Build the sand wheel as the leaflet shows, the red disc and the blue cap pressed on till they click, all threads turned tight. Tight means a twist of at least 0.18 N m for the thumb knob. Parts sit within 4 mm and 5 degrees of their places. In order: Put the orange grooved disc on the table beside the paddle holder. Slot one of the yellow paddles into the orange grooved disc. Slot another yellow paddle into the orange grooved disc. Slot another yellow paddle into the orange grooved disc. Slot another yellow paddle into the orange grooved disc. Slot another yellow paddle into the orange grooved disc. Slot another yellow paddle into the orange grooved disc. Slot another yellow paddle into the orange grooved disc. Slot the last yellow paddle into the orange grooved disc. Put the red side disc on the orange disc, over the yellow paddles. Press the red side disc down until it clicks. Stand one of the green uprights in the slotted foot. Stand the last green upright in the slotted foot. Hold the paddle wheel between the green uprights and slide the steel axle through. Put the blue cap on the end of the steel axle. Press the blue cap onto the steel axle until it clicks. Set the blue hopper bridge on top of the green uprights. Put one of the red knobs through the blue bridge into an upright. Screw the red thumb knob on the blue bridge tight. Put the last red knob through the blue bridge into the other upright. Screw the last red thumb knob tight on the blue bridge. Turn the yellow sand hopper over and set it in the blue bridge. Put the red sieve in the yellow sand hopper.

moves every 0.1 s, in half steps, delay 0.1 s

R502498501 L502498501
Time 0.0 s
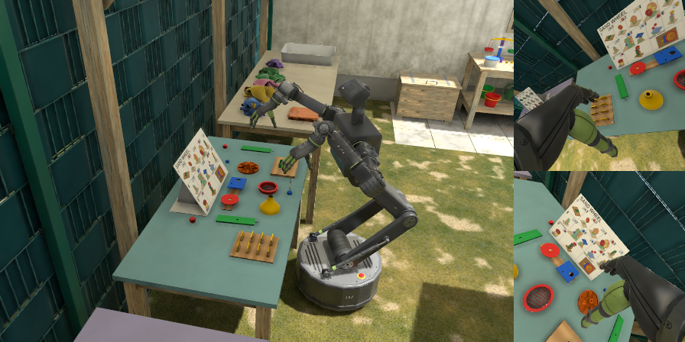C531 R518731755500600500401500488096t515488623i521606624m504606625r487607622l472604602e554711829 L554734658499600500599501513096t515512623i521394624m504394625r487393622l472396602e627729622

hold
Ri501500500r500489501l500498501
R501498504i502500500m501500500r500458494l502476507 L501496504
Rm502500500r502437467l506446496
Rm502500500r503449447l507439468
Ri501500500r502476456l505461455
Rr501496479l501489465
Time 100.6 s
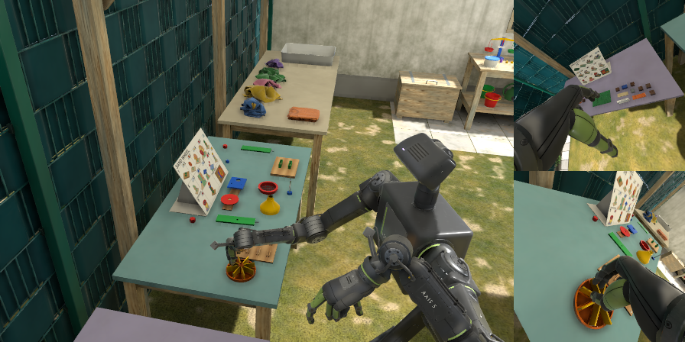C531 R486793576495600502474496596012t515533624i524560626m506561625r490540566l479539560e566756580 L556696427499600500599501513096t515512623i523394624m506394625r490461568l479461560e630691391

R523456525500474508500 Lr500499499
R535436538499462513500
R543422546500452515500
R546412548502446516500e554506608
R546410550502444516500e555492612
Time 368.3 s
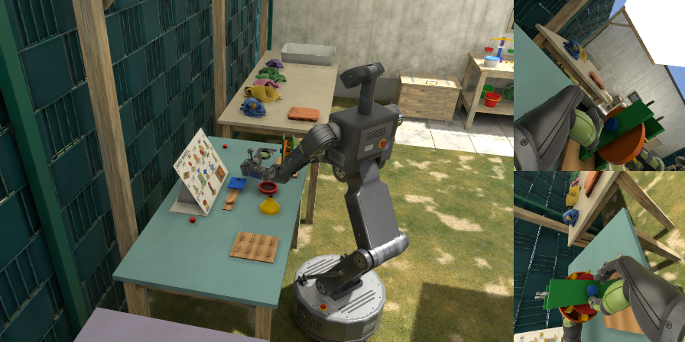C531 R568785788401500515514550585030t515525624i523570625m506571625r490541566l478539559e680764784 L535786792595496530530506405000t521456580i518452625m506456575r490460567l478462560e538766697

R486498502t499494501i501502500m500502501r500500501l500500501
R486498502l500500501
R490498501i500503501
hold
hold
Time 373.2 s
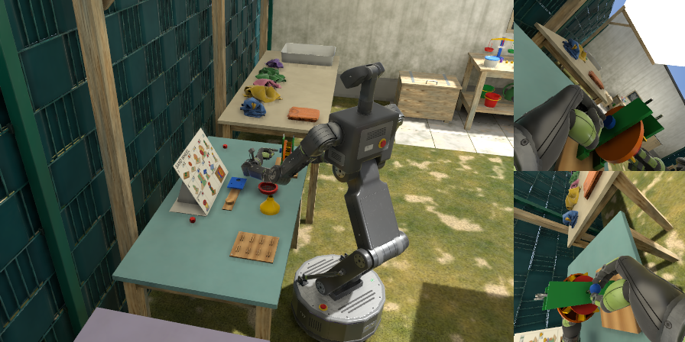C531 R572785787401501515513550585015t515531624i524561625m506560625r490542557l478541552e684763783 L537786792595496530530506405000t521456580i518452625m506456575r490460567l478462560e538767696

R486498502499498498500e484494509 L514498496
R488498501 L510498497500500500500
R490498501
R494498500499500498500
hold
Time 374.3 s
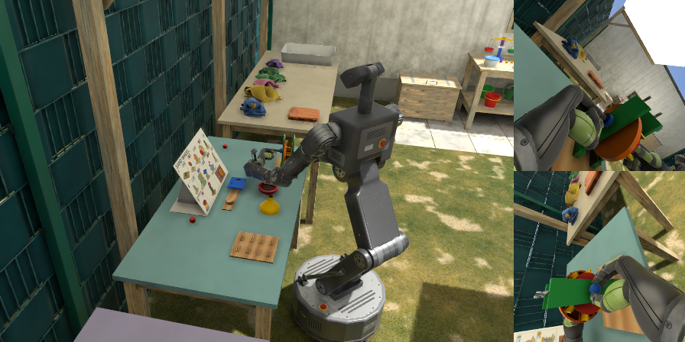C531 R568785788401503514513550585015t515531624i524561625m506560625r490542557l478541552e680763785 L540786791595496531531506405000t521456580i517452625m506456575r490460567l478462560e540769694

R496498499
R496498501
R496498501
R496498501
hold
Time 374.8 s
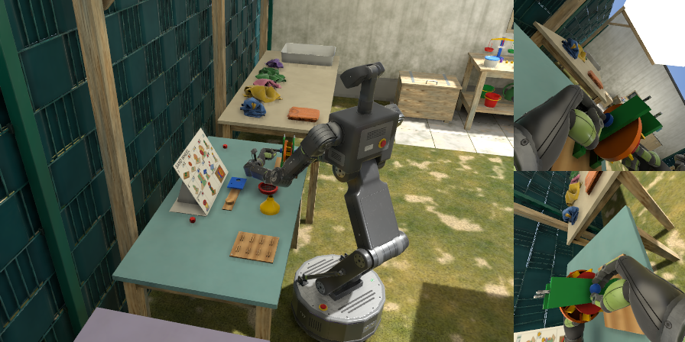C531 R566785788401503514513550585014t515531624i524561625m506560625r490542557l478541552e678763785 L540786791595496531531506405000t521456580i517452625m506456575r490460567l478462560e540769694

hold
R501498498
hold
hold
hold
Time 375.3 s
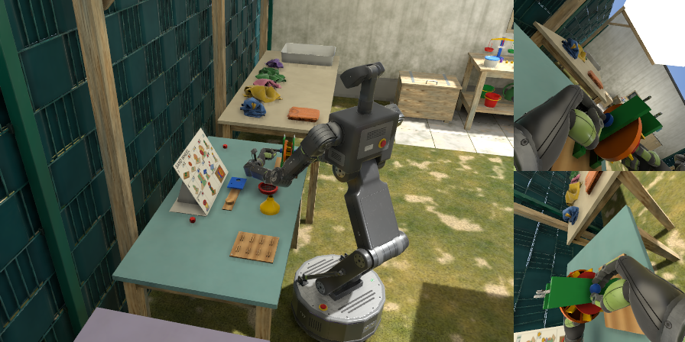C531 R566785788401503514513550585014t515531624i524561625m506560625r490542557l478541552e678763785 L540786791595496531531506405000t521456580i517452625m506456575r490460567l478462560e540769694

hold
hold
hold
hold
hold
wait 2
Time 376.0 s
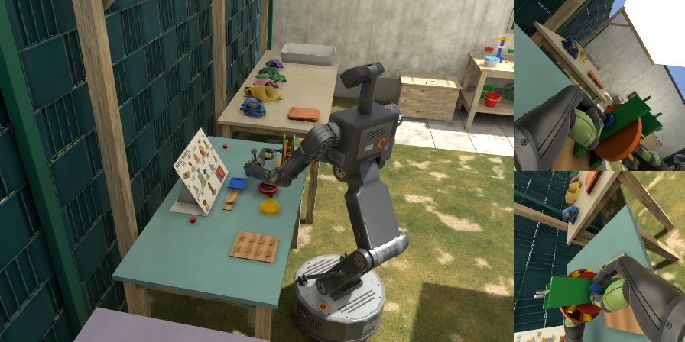C531 R566785788401503514513550585014t515531624i524561625m506560625r490542557l478541552e678763785 L540786791595496531531506405000t521456580i517452625m506456575r490460567l478462560e540769694

hold
hold
hold
hold
hold
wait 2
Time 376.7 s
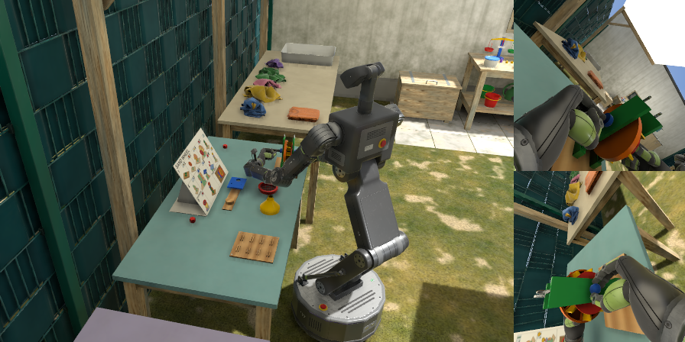C531 R566785788401503514513550585014t515531624i524561625m506560625r490542557l478541552e678763785 L540786791595496531531506405000t521456580i517452625m506456575r490460567l478462560e540769694

hold
Li500501500
hold
hold
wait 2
Rt502508498i500496499r500501500
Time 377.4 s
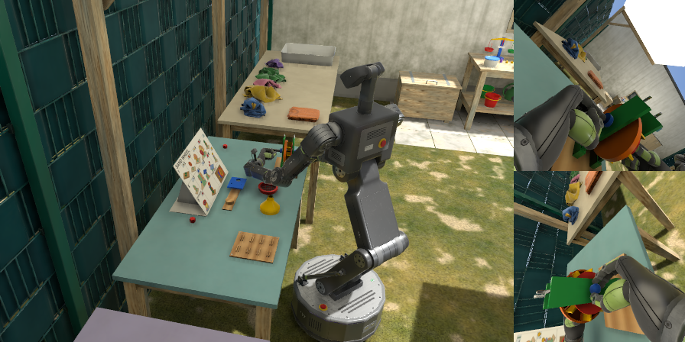C531 R566785788401503514513550585014t515531624i524561625m506560625r490542557l478541552e678763785 L540786791595496531531506405000t521456580i517453624m506456575r490460567l478462560e540769694

hold
hold
hold
hold
hold
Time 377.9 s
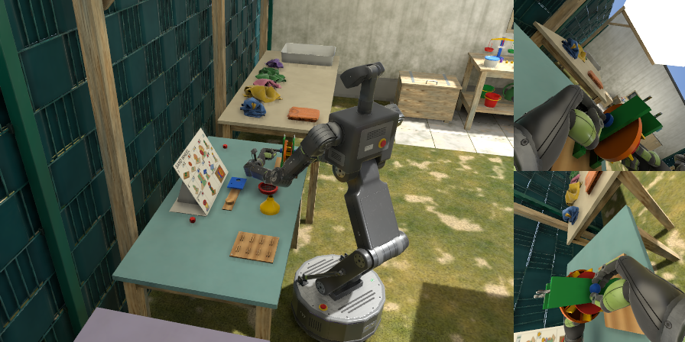C531 R566785788401503514513550585014t515531624i525561626m506560625r490542558l478541552e678763785 L540786791595496531531506405000t521456580i517453624m506456575r490460567l478462560e540769694

hold
hold
hold
hold
hold
hold
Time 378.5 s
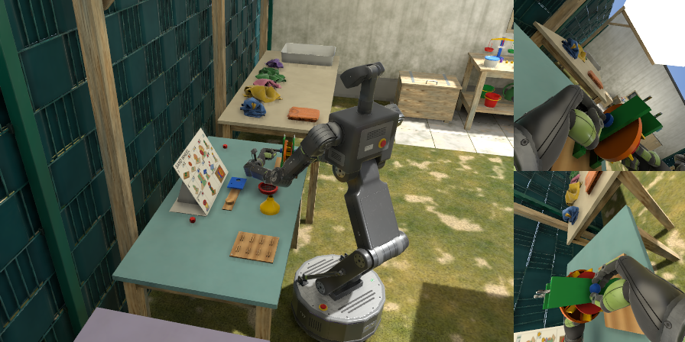C531 R566785788401503514513550585014t515531624i525561626m506560625r490542558l478541552e678763785 L540786791595496531531506405000t521456580i517453624m506456575r490460567l478462560e540769694

hold
hold
Rt501507498
Rt500503499i499498499m500499499
Rt500499500i500501500m500501500
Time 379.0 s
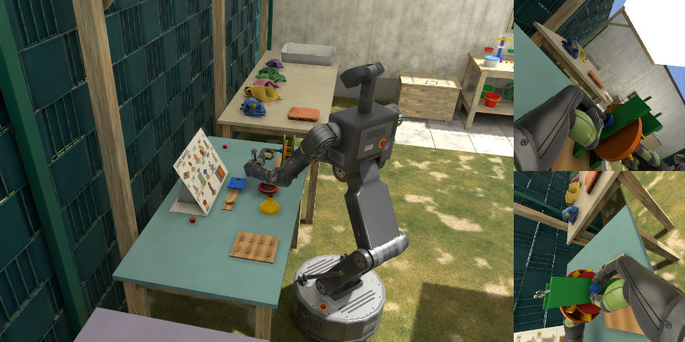C531 R566785788401503514513550585015t515531624i525561626m506560625r490542558l478541552e678763785 L540786791595496531531506405000t521456580i517453624m506456575r490460567l478462560e540769694

Rt500498500i500503500m500503500
Rt500496500i500504500m500504500
Rt500492500i500509500m500509500r500500502l500500502 L499496498
R504498499t500494500r500498503l501498503 L496496499
R515498496t500497500i499505500r500499503l501497503 Li500499500
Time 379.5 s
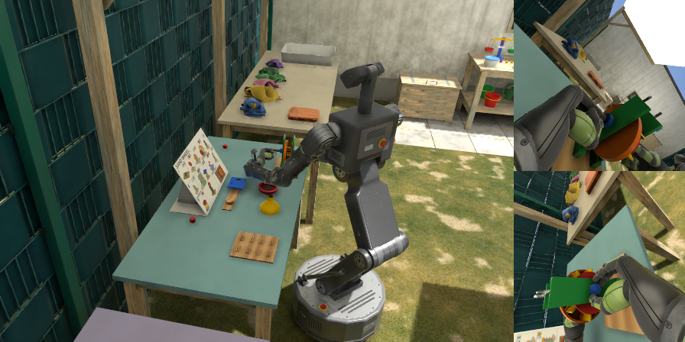C531 R566785788401503514513550585028t515524624i525568626m506567625r490542559l478541553e678763785 L539786791595496531531506405000t521456580i517453624m506456575r490460567l478462560e540769694

R531498494l501498503
R538498494r500500502 Li500499500
R536498495r500500502l500500502 Li500501500
R522498496r500500502 Li500503499
R508498498r500500502l500500502 Li500501500
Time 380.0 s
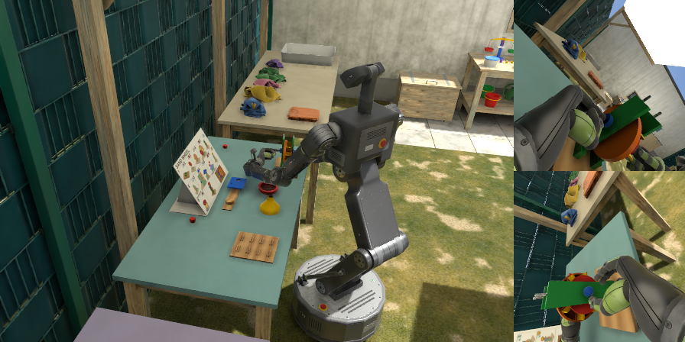C531 R573785787401503514513551585032t515523624i524571626m507570625r490541562l479538557e684762784 L539786791595496531531506405000t521456580i517452624m506456575r490460567l478462560e540768694

Rr500500502 Li500499500
Rr500500502
Rl500501501
Rr500499501
Rr500499501 Li500498501
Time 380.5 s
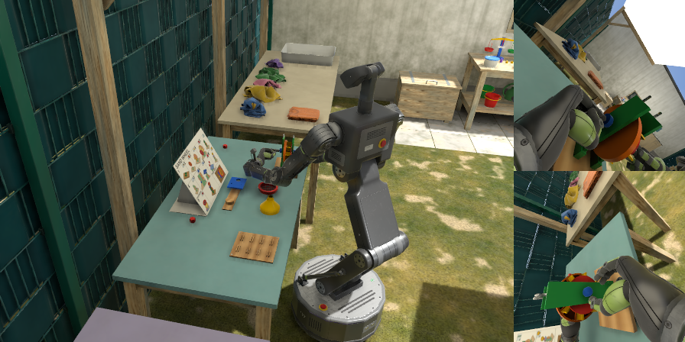C531 R574785787401503514513550585032t515523624i524571626m507570625r490541565l478539559e685762784 L539786791595496531531506405000t521456580i518454624m506456575r490460567l478462560e540768694

hold
Rl501500500
hold
hold
Rt508503501i501507500m500502501
Rt533520496i502522500m500517504r500497508l500499503
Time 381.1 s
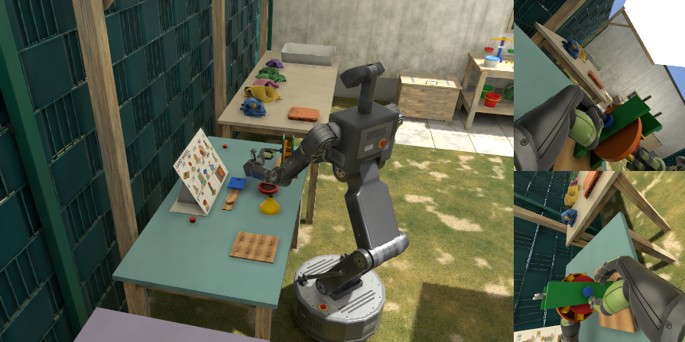C531 R574785787401503514513550585033t515523624i524571626m507570625r490540566l479539559e685762784 L539786791595496531531506405000t521456580i518452625m506456575r490460567l478462560e540768694

Rt549539482i503552488m500540502r498515541l499501519
Rt543556465i502560475m498569484r493563553l491529542
Rt514560456m498558479r493597527l482572531
Rt489547464i500519485m498535481r494590490l482577508
Rt488524481i500509491m499512491
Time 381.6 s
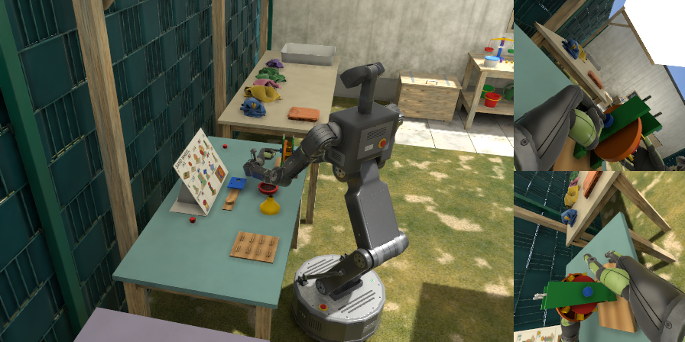C531 R574785787401503514513550585036t570588586i527637603m505642613r483615618l466586605e685762784 L539786791595496531531506405000t521456580i518452625m506456575r490460567l478462560e540768694

Rt493508493m500508492l498517489
Rt496502500i500504496m500506493r500504495l500508492
R496496499504504499500
R488496501510510497500m500502498l499504496
R475494507521520494500
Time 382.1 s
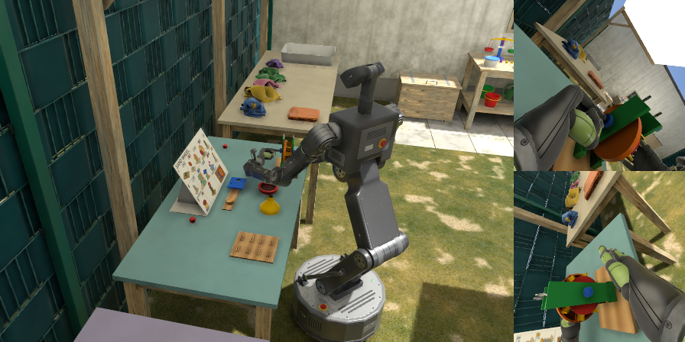C531 R573784787401503516516549586029t556604575i527643597m505653602r482644597l461622586e684762784 L539786791595496531531506405000t521456580i518452625m506456575r490460567l478462560e540768694

R461492510531530492500e418530472
R451492511535536491500e397530463
R445492513539540492500e391526455
R448492514537538492500e392516452
R454492512533534491500
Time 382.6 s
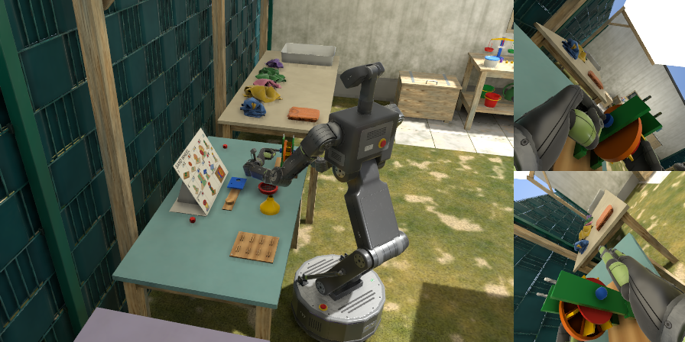C531 R561783792411501546545519587030t556604575i527643597m505653602r482645597l460623585e662770776 L539786791595496531531506405000t521456580i518452625m506456575r490460567l478462560e540768694

R461492508525526493500
R469494506515516496500
R477496506
R483498505502502499500
R486500502
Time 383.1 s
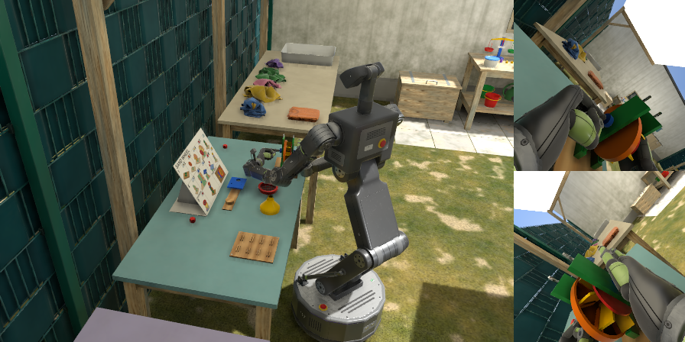C531 R552782795420496560560503580030t556604575i527643597m505653602r482645597l460623585e643770767 L539786791595496531531506405000t521456580i518452625m506456575r490460567l478462560e540768694

R490498501
hold
R500498500 L504498499
R500498500 L508498498
R498496499 L510498497
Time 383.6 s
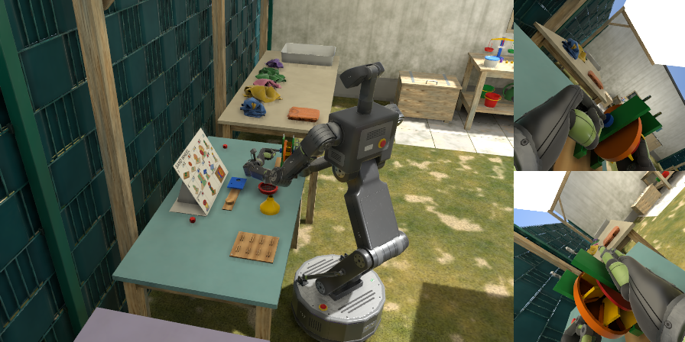C531 R549782795420496560560502580030t556604575i527643597m505653602r482645597l460623585e641769766 L539786791595496531531506405000t521456580i518452625m506456575r490460567l478462560e540768694

R496496499 L512498497
R494494500 L514500498i499500500
R492494500 L516500498
R490494501 L520500499i500502499
R490494501 L520502499
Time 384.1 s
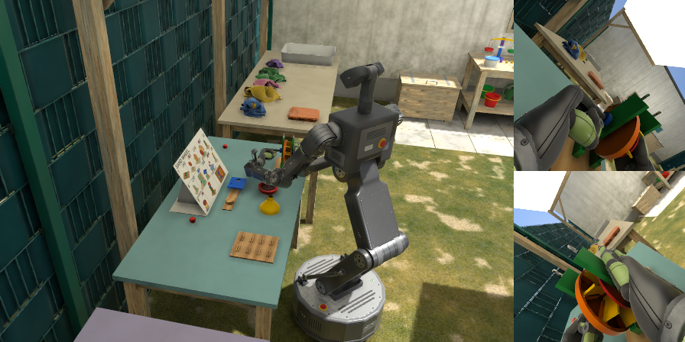C531 R548782795420496560560502580030t556604575i527643597m505653602r482645597l460623585e640769765 L540786791595496532532506405000t521456580i517449626m506456575r490460567l478462560e540769693

L522502498
Li501507498
R490494503 Li502511497
hold
Li501508498
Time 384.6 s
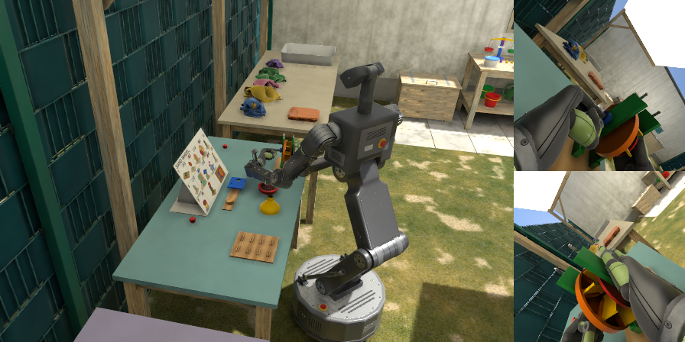C531 R548782795420496560560502580030t556604575i527643597m505653602r482645597l460623585e640769765 L540786791595496532532506406000t521456580i517447626m506456575r490460567l478462560e541770692

Li501508497
R488492501 L524502498i501510497
R486490502 L528504497i501507498
R484488500 L532504498i501506498
R482488501 L534504497i501509497
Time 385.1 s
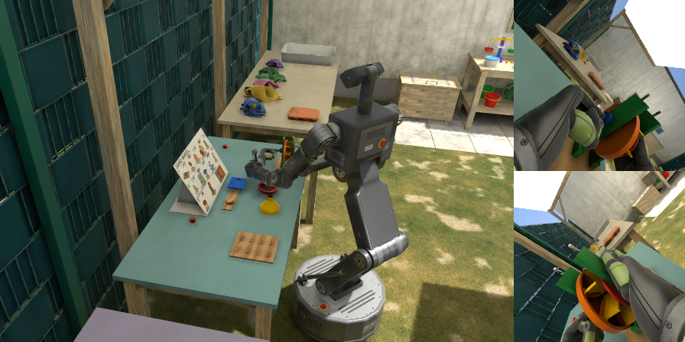C531 R548782795420496560560502580030t556604575i527643597m505653602r482645597l460623585e640769765 L540786791594496533533506406000t521456580i517449625m506456575r490460567l478462560e541770692

R482490501 L536506496
R480488501 L540506495
R478488502 L545506496i502511496
R474486503 L549508497e520512499
R472486503 L553508496i502514495e522514498
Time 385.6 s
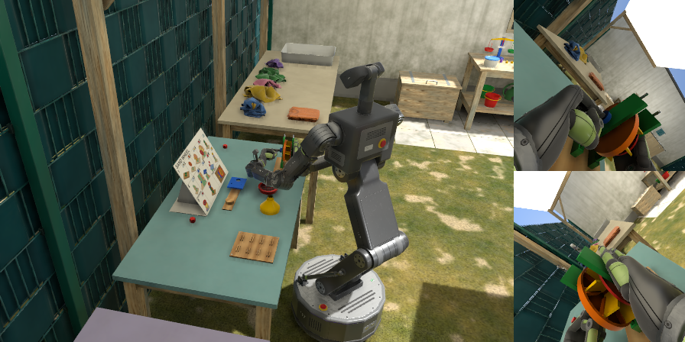C531 R548781794420497560560501580030t556604575i527643597m505653602r482645597l460623585e639769765 L541786791594496534534506406000t521456580i516446626m506456575r490460567l478462560e541770690

R470484504 L557510497i502514495
L558510499i503516495
Li503518494
R474488505 L548508500i503520493
R483492507e480490501 L537504500i503521493
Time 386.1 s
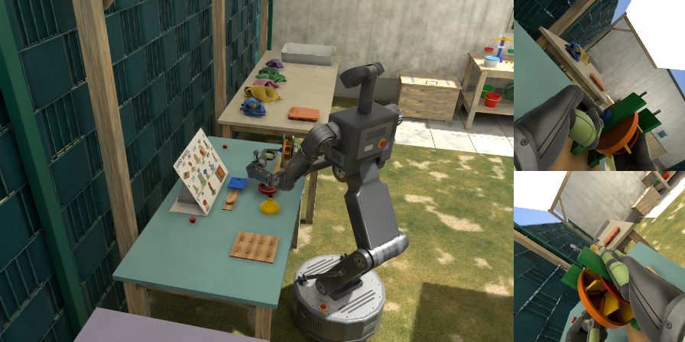C531 R547781794420497560560501580030t556604575i527643597m505653602r482645597l460623585e639769765 L541786790593496535536506407000t521456580i516443627m506456575r490460567l478462560e543771690

R489496507m499500500 L527504501i504522492
R496498507 L517502502i504522492
R500500506 L508498500i504522491
R505500505 L502496499i504519491
R509500502m501500500 L498498499i504516492
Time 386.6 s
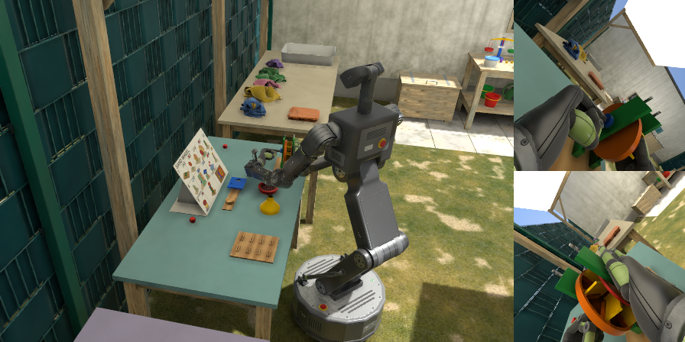C531 R548782795420496560560502580030t556604575i527643597m504653602r482645597l460623585e640769766 L540786791595496532532506405000t521457580i518458622m506456575r490460567l478462560e541770692

R514500498 L496496499i503513493
L496498501i502508496
R508498498 Li499497501
R504498499 Li499494502
Li499496502
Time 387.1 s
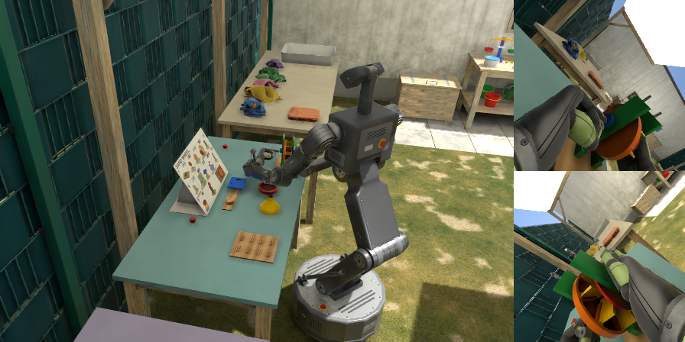C531 R550782795420496560560502580030t556604575i527643597m505653602r482645597l460623585e642769766 L539786791595496531531506405000t521458581i518459622m506456575r490460567l478462560e540769694

Li499497501
hold
Li499496501
R506498500 L498496501
R512496499 L492496500i500498501
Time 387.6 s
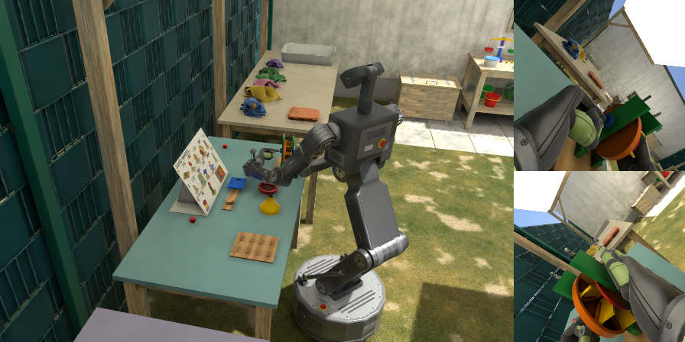C531 R550782795420496560560502580030t556604575i527643597m505653602r482645597l460623585e642769766 L539786791595496531531506405000t521456580i517454624m506456575r490460567l478462560e540769694

R522498496496498501500 L488498501i500501500
R533498493494494502500 L488498501i500501500
R543500491487486506500e555504527 L492498500i500499500
R547502490477478508500e572500537 L498496501i500499500
R551504488470470510500e588496543
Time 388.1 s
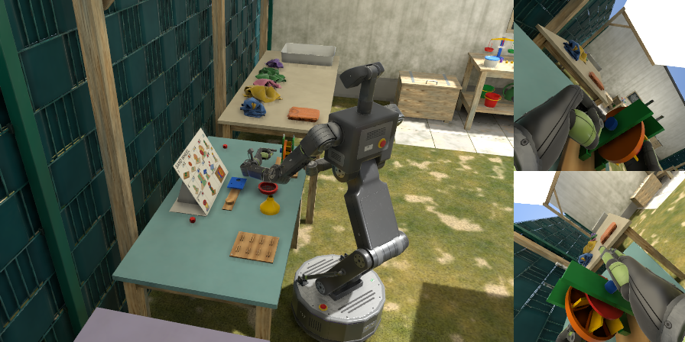C531 R558782793416498554554510584030t556604575i527643597m505653602r482645597l460623585e650770770 L535786792595496531531506405000t521456580i517453624m506456575r490460567l478462560e538766697

R550504487464464512500e599488544
R550504485462462512500e601478543
R546504486464462512500e594470541 Li500498501
R538504488472468510500e577470533
R527502491481478507500e552474523
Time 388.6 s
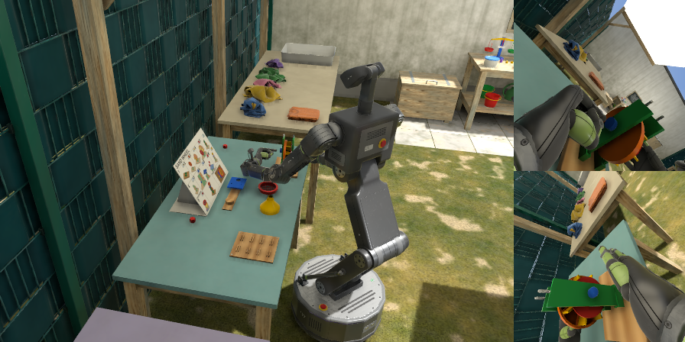C531 R570784788403502523522543587030t556604575i527643597m505653602r482645597l460623585e676766781 L535786792595496531531506405000t521456580i518454624m506456575r490460567l478462560e538766697

R515500494489488505500
hold
hold
R501498498500500500500
hold
R502498499t503498500i500498502
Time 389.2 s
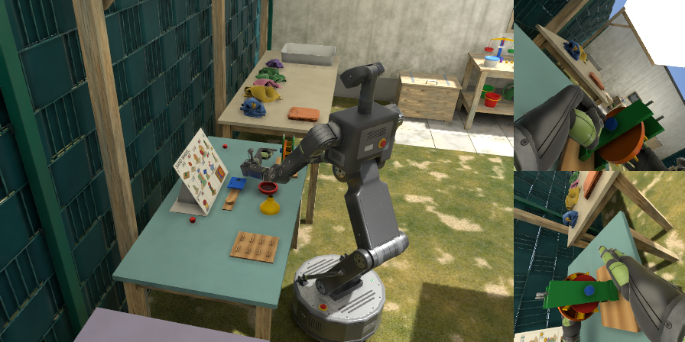C531 R572785787401500516514550585030t556604575i527643597m505653602r482645597l460623585e683763784 L535786792595496531531506405000t521456580i518452625m506456575r490460567l478462560e538766697

Rt519481511i499490511m500494507r501492508l500498501
Rt522452529i498479519m501479516r503452524l502482513
Rt500424544i498471522m501463521r506409505l511440515
Rt456410540i498472517m502462516r507409466l518421485
Rt441428521m501474507r505446447l514439461
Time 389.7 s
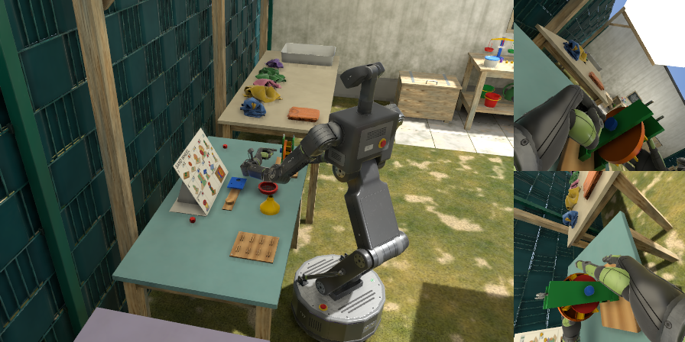C531 R572785787401500516514550585060t572546611i525619618m505625621r487572616l467582604e683763784 L535786792595496531531506405000t521456580i518452625m506456575r490460567l478462560e538766697

Rt458457504r502485462l512476463
Rt483481497
Rt491493498r500500496l502500495
Rl500501497
Rl500501497
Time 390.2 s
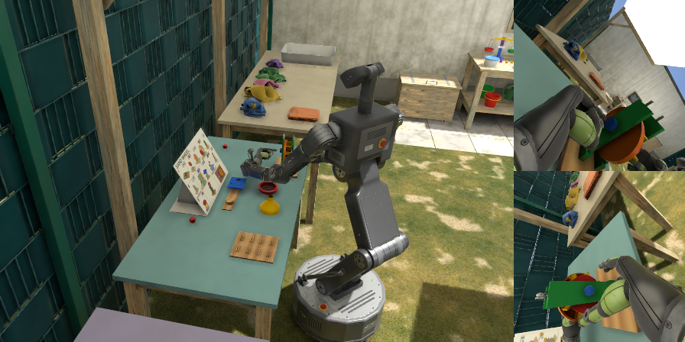C531 R572785787401500516514550585096t518488623i524606624m506607625r490540566l479539562e683763784 L535786792595496531531506405000t521456580i518452625m506456575r490460567l478462560e538766697

Rt498512501i500484501m500487500
R498498499
R496498499t500512501i500486500m500487500
R494498502t501508500i500488500m500488500
R494500502i500487500m500488500
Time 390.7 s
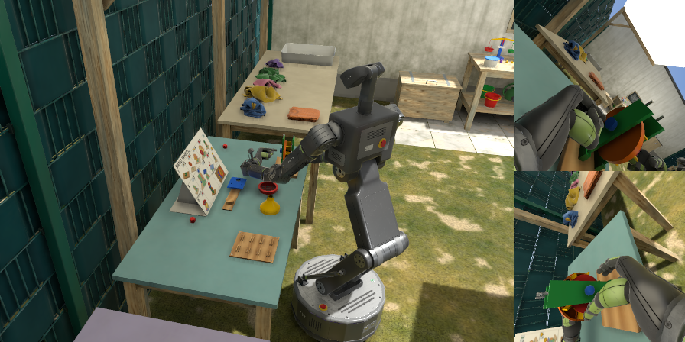C531 R572785787401500516514550585076t515500624i524589625m506592625r490540566l479539560e683763784 L535786792595496531531506405000t521456580i518452625m506456575r490460567l478462560e538766697

R492500500500502500500i500487500m500488500
R492498500t499504499i500488500m500488500
R492498500t499511500i500495500m500488500 L501498498
R494498502t500512500i500496500m500495500
R496498501t500511500i500498500m500496500
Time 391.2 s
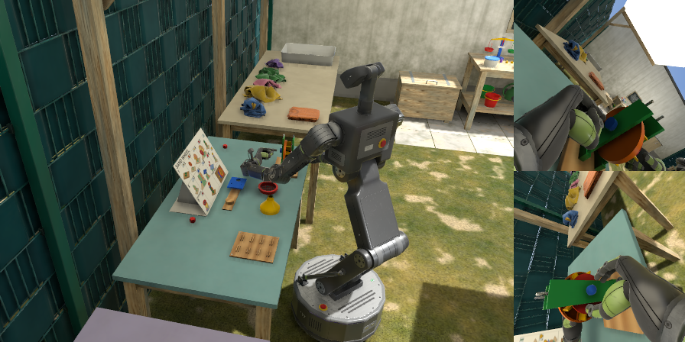C531 R569785788401500516514550585047t515511625i524572625m506573625r490540566l479539560e680763784 L535786792595496531531506405000t521456580i518452625m506456575r490460567l478462560e538766697

Rt500511500m500498500
Rt500505499i500496499m500495499l500500499
Rt500503500i500499500m500499500
Rt501506499i500497500m500497500
R498498499t501516497i499494499m500494498r500500497l501500498
